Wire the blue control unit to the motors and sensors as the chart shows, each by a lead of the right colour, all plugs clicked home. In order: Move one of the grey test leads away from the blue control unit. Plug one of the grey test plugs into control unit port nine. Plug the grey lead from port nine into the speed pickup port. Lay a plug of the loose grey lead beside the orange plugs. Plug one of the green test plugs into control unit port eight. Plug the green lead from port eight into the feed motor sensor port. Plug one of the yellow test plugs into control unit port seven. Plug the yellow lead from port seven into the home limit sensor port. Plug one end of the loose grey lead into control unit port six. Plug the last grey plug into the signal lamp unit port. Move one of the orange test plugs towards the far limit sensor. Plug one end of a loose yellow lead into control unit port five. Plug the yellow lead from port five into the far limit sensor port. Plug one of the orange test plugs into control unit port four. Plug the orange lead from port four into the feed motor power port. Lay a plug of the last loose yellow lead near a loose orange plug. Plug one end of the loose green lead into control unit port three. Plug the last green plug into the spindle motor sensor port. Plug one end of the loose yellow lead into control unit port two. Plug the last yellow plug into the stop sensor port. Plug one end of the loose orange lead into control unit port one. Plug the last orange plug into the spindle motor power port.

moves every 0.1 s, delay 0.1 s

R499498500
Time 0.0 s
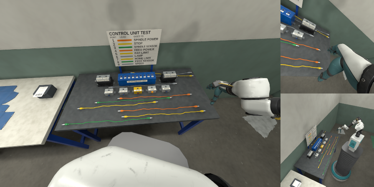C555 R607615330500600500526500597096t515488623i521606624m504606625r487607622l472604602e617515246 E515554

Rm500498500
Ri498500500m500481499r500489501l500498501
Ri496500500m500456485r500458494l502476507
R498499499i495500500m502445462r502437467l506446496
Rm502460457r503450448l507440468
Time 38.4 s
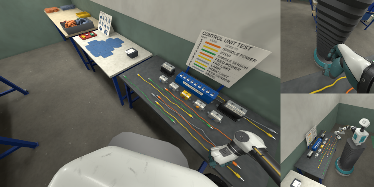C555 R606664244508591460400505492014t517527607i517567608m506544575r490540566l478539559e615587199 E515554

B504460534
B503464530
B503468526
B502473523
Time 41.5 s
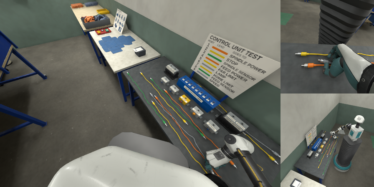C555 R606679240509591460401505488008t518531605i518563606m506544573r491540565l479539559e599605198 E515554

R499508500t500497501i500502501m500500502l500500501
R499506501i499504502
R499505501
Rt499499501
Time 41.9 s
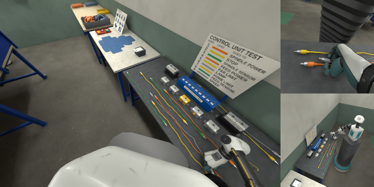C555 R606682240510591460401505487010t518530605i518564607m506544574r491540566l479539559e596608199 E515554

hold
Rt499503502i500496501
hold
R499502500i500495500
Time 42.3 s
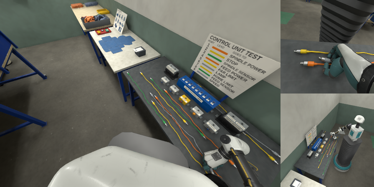C555 R607682240510591461401505487008t519531605i518564608m506544574r491540566l479539559e597608199 E515554

Rt499498501i501494499
Rt499498501i501499499
Rt500508498i502491495m500500498r500500499l500500499
Rt501518493i504483489m500500497r500500497l500500497
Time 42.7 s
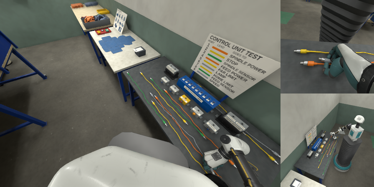C555 R607682240510591461401505487006t519531605i519560608m506544574r491540566l479539559e597608199 E515554

Rt502524488i505479485m500500497l501500497
Rt502524487i505479486m500500497r499500497
Rm500500497r499500497l501501498
Rm500500497l500500498
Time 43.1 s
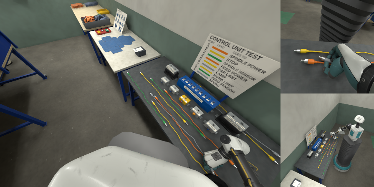C555 R607682240510591461401505487002t520533605i519557606m507544571r490540563l479539557e597608199 E515554

Rm500500497r500500497l500500498
Ri505478486m500500497l500500498
Rt501523486m500500497r500501497l500501498
R498501499
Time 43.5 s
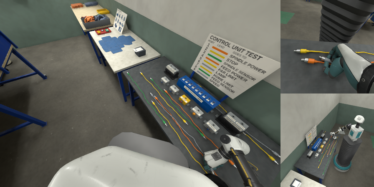C555 R607682240510591461401505487002t520534605i518558607m507544567r490540560l479540554e597608199 E515554

R498499499i505478485m500500497r500501498l500501498
R498498499
R498496499
R498493500t501524485i505477484m500501499r500501499l500501499
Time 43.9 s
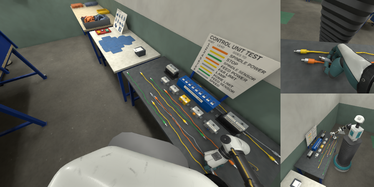C555 R606682240510591461401505487002t519534606i518558607m507544563r490541557l478541551e597607198 E515554

R499491501t501522486i505478485
R499490501t501518489i504481489m500501499r500501498l500501499
R499491500t501514492i503485492m500501498l500501499
R500493501t500511494i502488494m500501499r499501499
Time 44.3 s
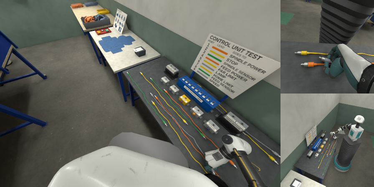C555 R606679240510591461401505487003t519534606i518558608m507545562r490542556l478542550e600604197 E515554

hold
Rm500500501
hold
hold
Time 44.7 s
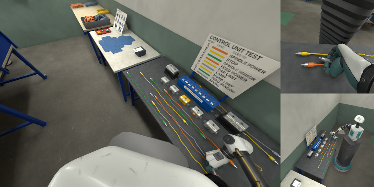C555 R606678240510591461401505487003t518534606i518558608m507546562r489543555l478543550e600604197 E515554

R498493504t501513493i503486492l501499501
R497488509
R496483515t501514493
R496480519501501500500
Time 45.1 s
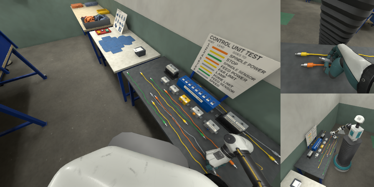C555 R606675242510591461401505487003t518534606i518558608m507545562r489543555l478542551e602603199 E515554

R500480524505502499500
R505483527509503498500
R510485532514504498500
R514487535517505498500
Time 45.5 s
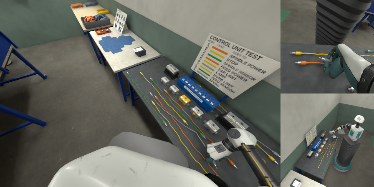C555 R607668253511594469401508491003t518534606i518558608m507545562r489543555l478542551e608597201 E515554

R516488537518505497500t501515492i503485491
R517488537518505497500t502518490i504483489
R516488537518505497500t502520488i504481487
R516488537518506497500t502522486i505479485
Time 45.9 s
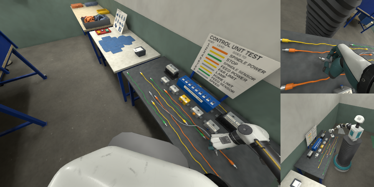C555 R614663269513599493401513501003t519534606i518558608m507545562r489543555l478542551e614587203 E515554

R516488537519506497500t502524484i505477483
R516489537519505496500
R515489537518505496500
R515489538518505497500i505477483
